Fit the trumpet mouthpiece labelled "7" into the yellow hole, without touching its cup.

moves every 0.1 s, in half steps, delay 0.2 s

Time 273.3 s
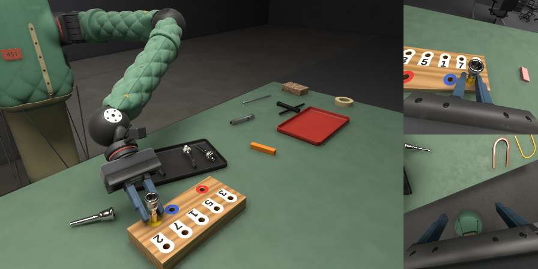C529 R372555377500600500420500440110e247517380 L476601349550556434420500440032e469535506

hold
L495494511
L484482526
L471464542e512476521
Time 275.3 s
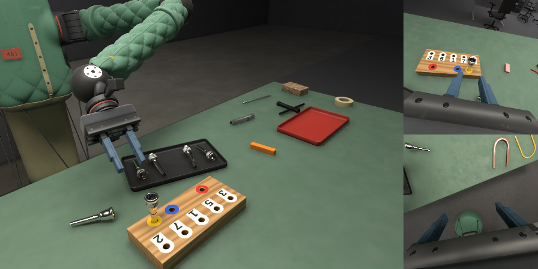C529 R372555377500600500420500440110e247517380 L465582365550556434420500440036e475522519

done
